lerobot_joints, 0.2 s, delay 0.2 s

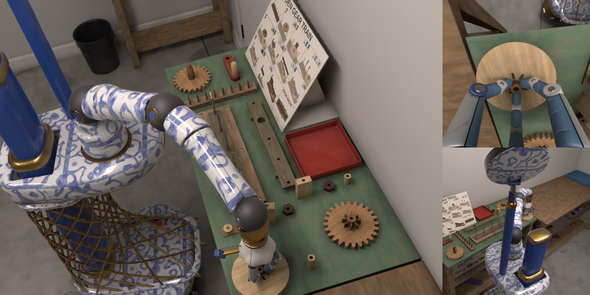R joints 35 64 -30 53 29 68 -126, 476 -464 878, 0 -1 -100, 42 91 -1, 17, tips 0 -17 147, 14 9 147, -14 8 147. Torso joints 542. Base. Camera 488 -1097 2092, -5 66 -75, 99 -8 -13
{"j1.pos": 35.3, "j2.pos": 64.4, "j3.pos": -29.9, "j4.pos": 53.3, "j5.pos": 28.6, "j6.pos": 68.1, "j7.pos": -125.6, "grip.pos": 12, "thumb_x.pos": 0.0, "thumb_y.pos": -16.8, "thumb_z.pos": 146.9, "index_x.pos": 14.4, "index_y.pos": 8.5, "index_z.pos": 146.6, "middle_x.pos": -14.3, "middle_y.pos": 8.5, "middle_z.pos": 146.6, "t1.pos": 542.5, "forward.pos": 0.0, "left.pos": 0.0, "turn_left.pos": 0.0}

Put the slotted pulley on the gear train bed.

{"j1.pos": 35.3, "j2.pos": 64.4, "j3.pos": -29.9, "j4.pos": 53.3, "j5.pos": 28.6, "j6.pos": 68.1, "j7.pos": -125.6, "grip.pos": 0, "thumb_x.pos": 0.0, "thumb_y.pos": 5.5, "thumb_z.pos": 132.8, "index_x.pos": -14.5, "index_y.pos": -8.2, "index_z.pos": 125.0, "middle_x.pos": 14.3, "middle_y.pos": -8.1, "middle_z.pos": 124.8, "t1.pos": 542.5, "forward.pos": 0.0, "left.pos": 0.0, "turn_left.pos": 0.0}
